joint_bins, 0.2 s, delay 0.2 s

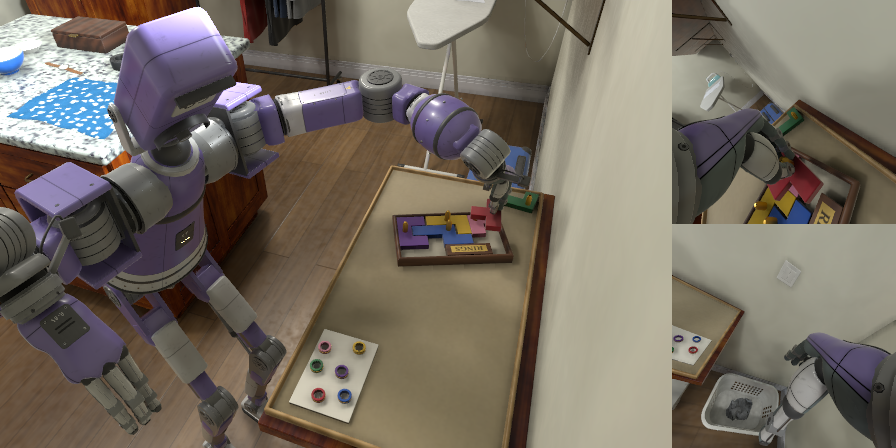R joints 120 87 -45 125 -86 99 -143, 378 -338 299, 0 0 -100, 100 0 0, 96, tips 15 -12 123, 21 106 124, 4 106 125, -13 107 122. L joints 127 55 -101 77 62 -102 111, 560 457 111, 0 -1 -100, 5 -100 1, 4, tips 15 -36 124, 24 -55 125, 6 -57 125, -10 -44 55. Torso joints 408. Base. Camera 818 -436 854, -47 58 -67, 81 59 -5

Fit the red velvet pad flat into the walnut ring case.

128 128 128 128 128 128 128 255 128 128 128 128 128 128 128 128 128 128 128 128 121 122 129 117 129 130 133 0 128 128 128 128 128 128 128 128 128 128 128 128 128 128 128 128
